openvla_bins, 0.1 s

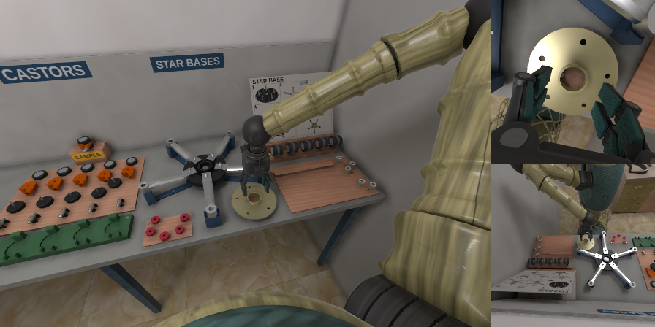R 33 81 711, 0 75 66, 97 -16 18, 68. Base. Head -24 42. Camera 625, 0 -75 -66

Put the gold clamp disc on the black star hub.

128 136 135 128 128 128 154 128 128 128 128 128
